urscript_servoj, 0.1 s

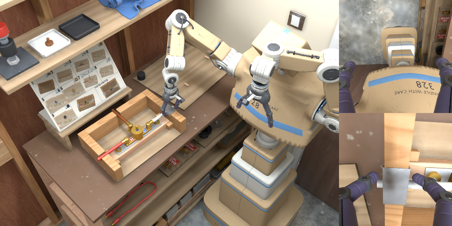R joints -24 130 18 129 -58 18 151, 294 -408 107, 0 -3 -100, 100 -4 0, 54, tips 0 -36 146, 0 35 146. L joints 170 -12 -124 75 -67 87 -100, 280 44 395, 0 0 -100, 0 -100 0, 126, tips 0 75 146, 0 -74 147. Torso joints 487. Base. Camera 1150 502 1446, -46 -50 -74, -70 71 -4
servoj([-0.4212, 2.2753, 0.3059, 2.2442, -1.0072, 0.3157, 2.6440]) # right
rq_move(145) # right
set_thumb([0.000, -0.036, 0.146]) # right
set_index([0.000, 0.035, 0.146]) # right
servoj([2.9658, -0.2009, -2.1660, 1.3175, -1.1610, 1.5105, -1.7430]) # left
rq_move(0) # left
set_thumb([0.000, 0.075, 0.146]) # left
set_index([0.000, -0.074, 0.147]) # left
set_torso([0.487])
set_base([0.000, 0.000, 0.0000])

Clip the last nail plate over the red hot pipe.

servoj([-0.2943, 2.2518, 0.2508, 2.2189, -1.0848, 0.3930, 2.6066]) # right
rq_move(138) # right
set_thumb([0.000, -0.038, 0.146]) # right
set_index([0.000, 0.037, 0.146]) # right
